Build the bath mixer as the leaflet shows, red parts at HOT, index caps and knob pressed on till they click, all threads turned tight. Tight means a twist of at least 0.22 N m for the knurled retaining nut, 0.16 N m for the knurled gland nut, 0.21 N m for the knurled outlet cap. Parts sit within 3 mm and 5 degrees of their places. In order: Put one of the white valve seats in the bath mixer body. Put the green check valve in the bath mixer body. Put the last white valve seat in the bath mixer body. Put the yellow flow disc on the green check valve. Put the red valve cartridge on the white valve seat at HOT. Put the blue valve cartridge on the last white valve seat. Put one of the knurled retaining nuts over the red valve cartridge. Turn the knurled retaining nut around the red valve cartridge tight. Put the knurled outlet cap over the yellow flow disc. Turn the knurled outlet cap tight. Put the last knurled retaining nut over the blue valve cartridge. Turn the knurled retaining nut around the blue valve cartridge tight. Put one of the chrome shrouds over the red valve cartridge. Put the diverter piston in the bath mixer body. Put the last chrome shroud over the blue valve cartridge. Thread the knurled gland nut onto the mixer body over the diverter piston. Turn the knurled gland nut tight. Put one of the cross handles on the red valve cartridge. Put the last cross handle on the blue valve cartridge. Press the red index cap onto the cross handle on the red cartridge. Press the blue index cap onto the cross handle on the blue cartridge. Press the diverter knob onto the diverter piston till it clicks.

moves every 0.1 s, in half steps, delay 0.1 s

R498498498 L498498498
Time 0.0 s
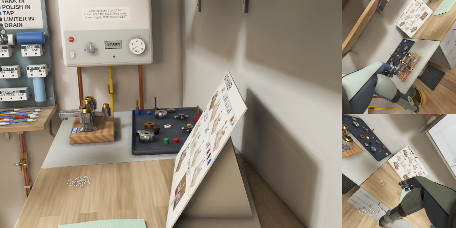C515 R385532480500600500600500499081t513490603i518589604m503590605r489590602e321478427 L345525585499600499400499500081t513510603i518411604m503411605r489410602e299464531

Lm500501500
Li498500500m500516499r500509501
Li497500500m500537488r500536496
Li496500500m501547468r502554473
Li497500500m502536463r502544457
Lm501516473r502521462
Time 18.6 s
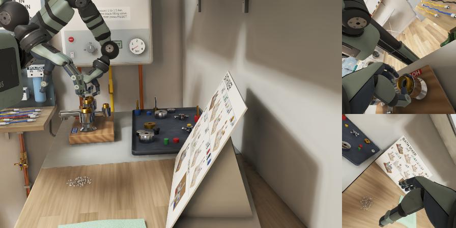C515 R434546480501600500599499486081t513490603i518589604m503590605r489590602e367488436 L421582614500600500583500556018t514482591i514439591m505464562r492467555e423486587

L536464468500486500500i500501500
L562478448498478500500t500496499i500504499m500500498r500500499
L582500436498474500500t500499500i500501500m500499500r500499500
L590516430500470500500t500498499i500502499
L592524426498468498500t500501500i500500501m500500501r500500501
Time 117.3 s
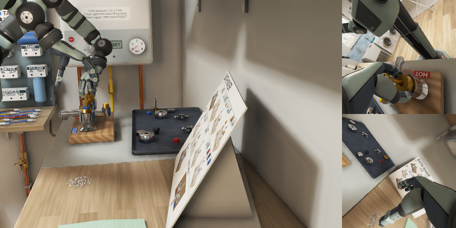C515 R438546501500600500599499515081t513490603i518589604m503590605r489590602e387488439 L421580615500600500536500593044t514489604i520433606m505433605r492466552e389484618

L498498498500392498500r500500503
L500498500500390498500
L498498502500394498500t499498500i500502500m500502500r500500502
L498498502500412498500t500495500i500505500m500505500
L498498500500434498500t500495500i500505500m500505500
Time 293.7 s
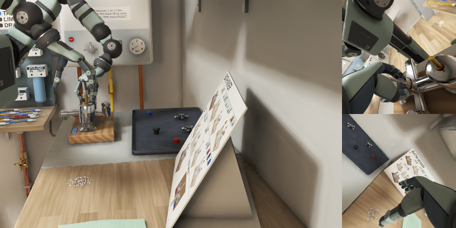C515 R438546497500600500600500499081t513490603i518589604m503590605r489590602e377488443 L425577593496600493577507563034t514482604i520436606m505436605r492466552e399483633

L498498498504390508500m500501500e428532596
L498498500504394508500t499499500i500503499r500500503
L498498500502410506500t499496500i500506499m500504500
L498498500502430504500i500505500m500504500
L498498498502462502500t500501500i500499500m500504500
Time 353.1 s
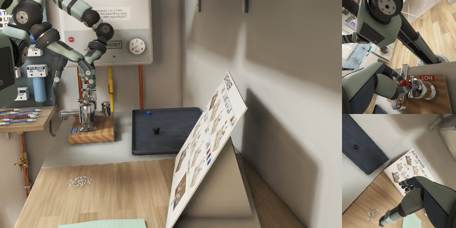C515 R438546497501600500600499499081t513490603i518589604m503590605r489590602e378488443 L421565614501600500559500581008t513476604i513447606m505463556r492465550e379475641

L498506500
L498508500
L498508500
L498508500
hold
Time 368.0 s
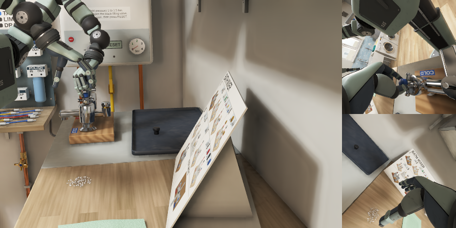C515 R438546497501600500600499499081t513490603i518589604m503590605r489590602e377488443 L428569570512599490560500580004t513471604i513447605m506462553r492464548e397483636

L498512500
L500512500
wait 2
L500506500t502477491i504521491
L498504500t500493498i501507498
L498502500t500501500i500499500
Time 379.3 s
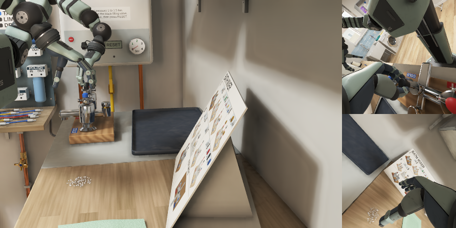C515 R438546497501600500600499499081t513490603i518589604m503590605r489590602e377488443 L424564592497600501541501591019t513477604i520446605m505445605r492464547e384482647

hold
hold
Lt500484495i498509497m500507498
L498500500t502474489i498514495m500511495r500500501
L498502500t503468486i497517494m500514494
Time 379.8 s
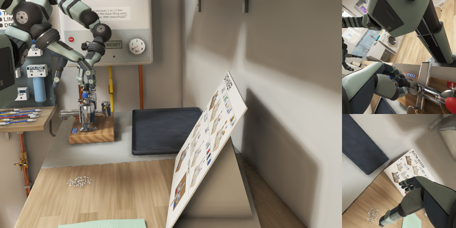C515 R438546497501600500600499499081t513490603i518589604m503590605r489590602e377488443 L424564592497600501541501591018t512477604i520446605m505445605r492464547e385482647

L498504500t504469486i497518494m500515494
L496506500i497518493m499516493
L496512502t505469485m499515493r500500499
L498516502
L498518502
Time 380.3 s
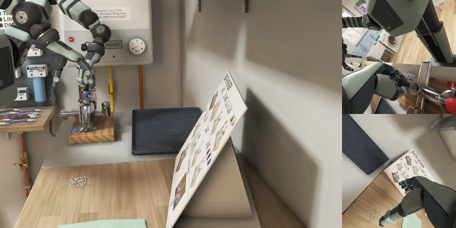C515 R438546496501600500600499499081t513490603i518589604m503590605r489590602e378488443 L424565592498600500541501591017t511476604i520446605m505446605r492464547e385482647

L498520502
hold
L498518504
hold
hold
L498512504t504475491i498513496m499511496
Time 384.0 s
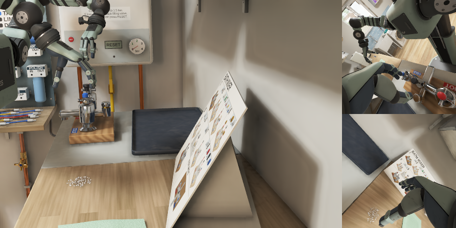C515 R438546497501600500600499499081t513490603i518589604m503590605r489590602e377488443 L427540602498600501524500597045t512490605i520432605m505432606r492466556e371483654

hold
hold
hold
hold
hold
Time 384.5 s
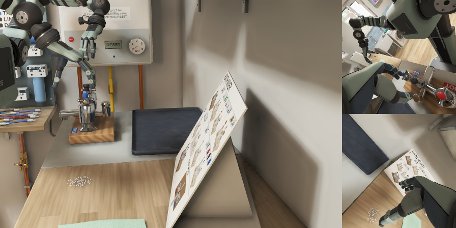C515 R438546497501600500600499499081t513490603i518589604m503590605r489590602e377488443 L427540602498600501524500597045t512490605i520432605m505432606r492466556e371483654

done
